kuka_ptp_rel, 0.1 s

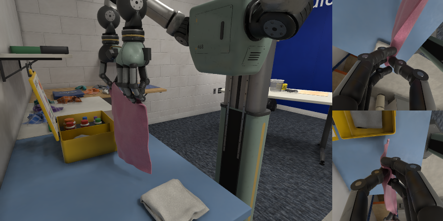R joints 127 27 -123 113 -64 24 -8, 486 -133 305, 0 1 -100, -100 -1 0, 0, tips 0 -7 145, 23 -3 143, 0 8 149, -23 -5 144. L joints 133 14 -131 112 -50 29 -150, 482 81 301, 0 1 -100, -89 -46 -1, 0, tips 0 11 143, 23 8 143, 0 -7 149, -23 4 143. Torso joints 774. Base. Camera 676 580 412, -49 -83 -28, -86 51 1

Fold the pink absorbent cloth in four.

L: GRIP(0.2)
